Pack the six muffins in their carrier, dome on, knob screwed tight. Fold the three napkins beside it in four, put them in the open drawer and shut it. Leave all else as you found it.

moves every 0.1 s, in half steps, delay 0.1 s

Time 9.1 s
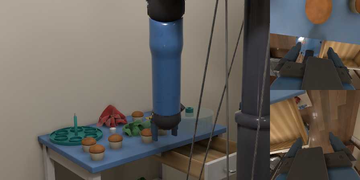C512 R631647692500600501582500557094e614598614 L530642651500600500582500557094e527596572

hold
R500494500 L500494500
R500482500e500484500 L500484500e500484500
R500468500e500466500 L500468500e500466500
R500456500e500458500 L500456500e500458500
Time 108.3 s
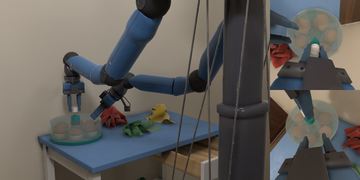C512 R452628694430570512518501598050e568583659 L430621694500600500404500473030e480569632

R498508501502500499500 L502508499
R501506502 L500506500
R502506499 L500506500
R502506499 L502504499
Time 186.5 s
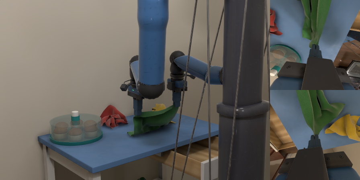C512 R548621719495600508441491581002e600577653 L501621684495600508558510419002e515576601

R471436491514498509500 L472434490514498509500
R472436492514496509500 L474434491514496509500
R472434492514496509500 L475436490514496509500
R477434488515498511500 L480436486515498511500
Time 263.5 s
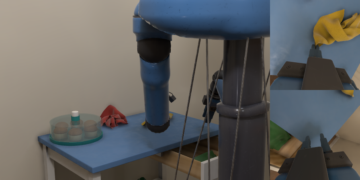C512 R584640714477591533496465594036e610628627 L522639714490597522581495559002e522617629

L476506473505534506500
L475506471505534506500
L475506471504536505500
L476506473504536505500
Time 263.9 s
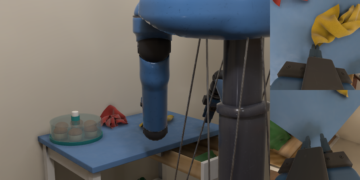C512 R584640714477591533496465594036e610628627 L516641707494595529595497532002e518622618

L478508472504534505500
L479506473504532505500
L480504477503528503500
L484504482503522503500
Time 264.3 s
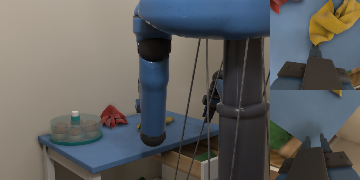C512 R584640714477591533496465594036e610628627 L511642701499594533600499507002e516625610

L489504488503514503500
L496502493501508502500
hold
hold
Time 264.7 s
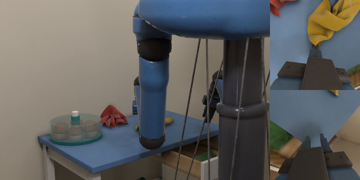C512 R584640714477591533496465594036e610628627 L509643698501594535600500497002e515626608

R485492510503492497500 L500500500
R470482523509484495500
R458476534512478495500
R450472541513472494500
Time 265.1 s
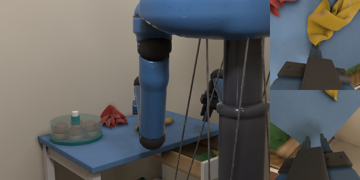C512 R580638717476590536488461591036e610629633 L509643698501594535600500497002e516626608

R446470544515470493500
R446470544515470493500
R445474543513470491500
R445478540512472492500
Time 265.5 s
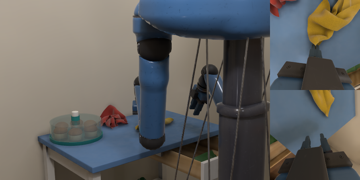C512 R568632727473588539465453581036e606629647 L509643698501594535600500497002e516626608

R445484537506472489500
R447488533501470486500
R445492532498470486500
R445496532498470486500
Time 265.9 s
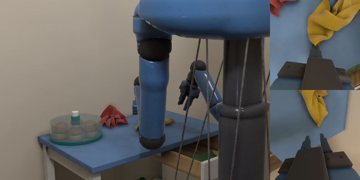C512 R556629735473589536444455569036e598627661 L509643698501594535600500497002e516626608

R447496530500470484500
R447494530500472484500
R447496530498472486500
R445496532498470486500
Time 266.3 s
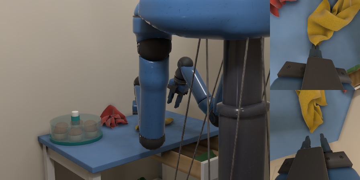C512 R544628742477593530425464555036e589623673 L509643698501594535600500497002e516626608

R447496533500470484500
R448496532500470484500
R453496528499474487500
R457496524499478490500
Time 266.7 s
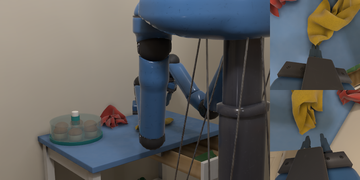C512 R532628749482595524410474536036e579616683 L509643698501594535600500497002e516626608

R466496519499482490500
R478496514499486493500
R488498508
hold
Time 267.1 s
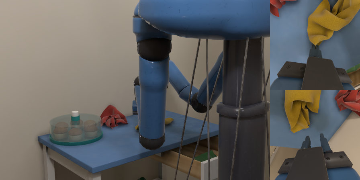C512 R525627753486597521405481525036e574612687 L509643698501594535600500497002e516626608

hold
hold
R482520479492512497500
R460542460483524493500
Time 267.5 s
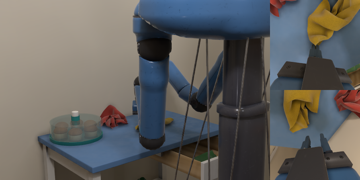C512 R525628753486597520405481526036e574612687 L509643698501594535600500497002e516626608

R451548453482528492500
R452546451482528492500
R460538458483524493500
R471528470488518495500
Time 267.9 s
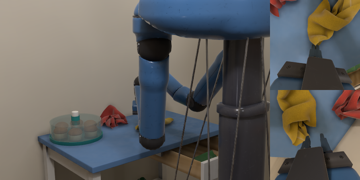C512 R514638743495600508412492547036e567610685 L509643698501594535600500497002e515626608

R486514483493510498500
hold
R500498500
hold
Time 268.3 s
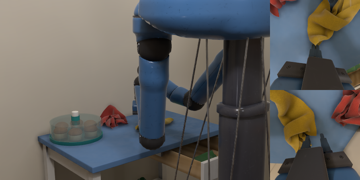C512 R511641740497600504415495553036e566609684 L509643698501594535600500497002e516626608

R500504500500502500500
R499522496497506497500
R498540491495508497500
R498542491495508497500
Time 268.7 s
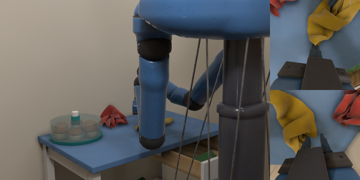C512 R511646739499600502417498556036e566609684 L509643698501594535600500497002e516626608

R499532493496508498500
R500516494
hold
R500500500500500500500
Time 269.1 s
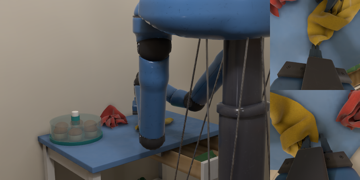C512 R511650738500600500420500559036e567610684 L509643698501594535600500497002e515626608

R500500500
hold
R500502500
R500506500
R500508500
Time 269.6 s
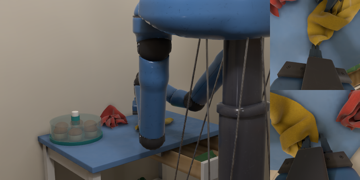C512 R511651738500600500420500559036e567610684 L509643698501594535600500497002e515626608

R502508499
R502506499
R500504500
hold
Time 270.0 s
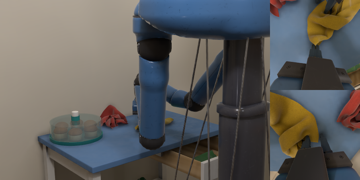C512 R511652738500600500420500559036e567610683 L509643698501594535600500497002e515626608

hold
R500504500500500500497
hold
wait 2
R500504500500500500497
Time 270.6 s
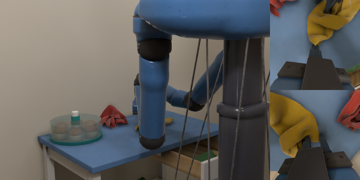C512 R511652738500600500420500559033e567610684 L509643698501594535600500497002e516626608

hold
R500504500500500500497
hold
R500504500500500500497
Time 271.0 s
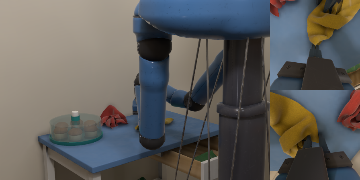C512 R511652738500600500420500559027e566610684 L509643698501594535600500497002e516626608

hold
R500504500500500500497
hold
R500504500501500502497
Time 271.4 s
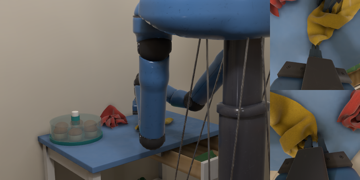C512 R511652738501600500420501559022e566610684 L509643698501594535600500497002e516626608

hold
R500504500500500500497
hold
R500504500500500500497
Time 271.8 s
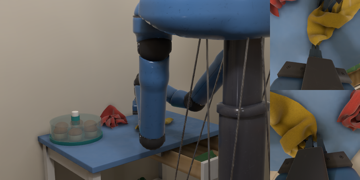C512 R511652738500600500419500559016e567610683 L509643698501594535600500497002e516626608

hold
R500504500500500500497
hold
R500504500500500500497
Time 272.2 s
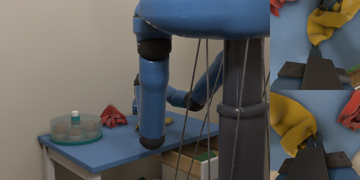C512 R511652738500600500419500559012e567610683 L509643698501594535600500497002e515626608

hold
hold
hold
R500504500500500500495
R500504500500500500495
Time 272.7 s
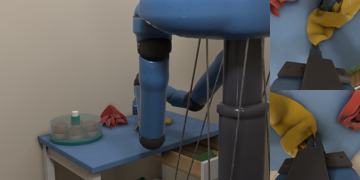C512 R511652738500600500419500559008e566610684 L509643698501594535600500497002e515626608

hold
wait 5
R509492495503504503500 L496498490498506504500
R518478490508506506500 L493498480498514510500
R528472481512508508500 L491498471498520515500
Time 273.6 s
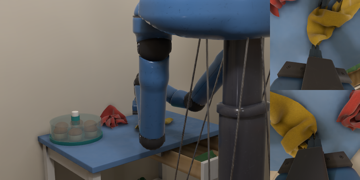C512 R512650737499600502421498561003e569612681 L508643697500594534600503494002e516626607

R535470470515510511500 L488496462497524518500
R538478462512510511500 L487494461497526518500
R540488457511510509500 L487496461497526518500
R540492455511508509500 L487498464497526518500
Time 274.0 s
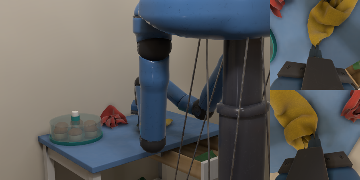C512 R520645730491599512426485565002e579620671 L506642689493594533596515475002e516628600

R540494455509508511500 L487498464496526520500
R538494456508508509500 L488496462496526520500
R540492457509508508500 L488496462497526518500
R541492456511508509500 L487496464497526518500
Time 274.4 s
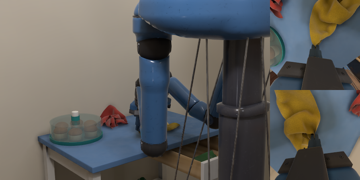C512 R528643720485597520432475568002e590626660 L503641681486593533585528456002e517629593

R540492455509508511500 L487496464497526518500
R538492456509508511500 L488496462497526518500
R540492457511508509500 L487496464496524520500
R538494459509508508500 L487496466497522518500
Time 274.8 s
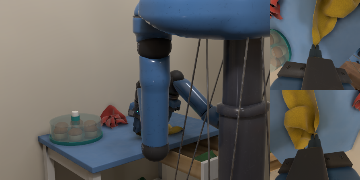C512 R538641710479593529438464570002e603629648 L500640672480592534570538440002e518629584

R532494464507508508500 L491496471498520515500
R525494473505506506500 L493498477498516513500
R517496483505504503500 L494498484498512507500
R509500492 L496498493498506504500
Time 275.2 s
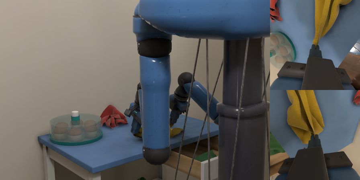C512 R544640703475590535444457571002e612629640 L498640667475590536556544430002e518629578

L497500497
hold
R501500502
hold
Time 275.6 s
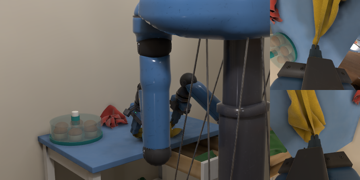C512 R545640702475590536445456571002e613629640 L498640666475590536554544429002e518629577

R501494502 L499494498
R503486503e498486501 L499486498e500486500
R503476503e502472499 L498476501e500472497
R501468502e502462499 L500466500e500462497
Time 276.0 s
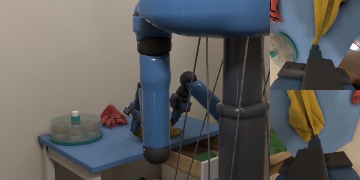C512 R545636702475590536445456571002e613626640 L498636666475590536554544429002e518626577

R501460502e498460501 L499458498e500460500
R501450502e494460505 L499450498e500458506
R501450504e494460505 L499448498e500460506
R501456504e497460503 L497454500e500460503
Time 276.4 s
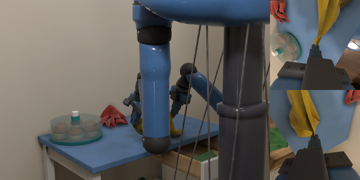C512 R545626702475590536445456571002e612617640 L498626666475590536554544429002e518617578

R500460503e498460501 L497460500e500460500
R501460502e498460501 L499460498e502460499
R501460502e498460501 L499460498e500460500
R501458502e498460501 L499458498e500460500
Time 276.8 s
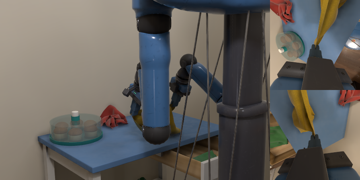C512 R545617702475590536445456571002e612608640 L498617666475590536554544429002e518608578

R501462504e500460500 L499460498e502460499
R501462504e498460501 L499460498e500460500
R501462502e500460500 L499462498e502460499
R501460502e500460500 L497460500e500460500
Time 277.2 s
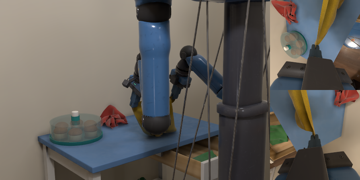C512 R545608702475590536445456571002e612599640 L498608666475590536554544429002e518599578

R501460502e498460501 L497460500e500460500
R501460504e498460501 L499460498e500460500
R501462504e498460501 L499460498e500460497
R501460502e498460501 L499458498e500460500
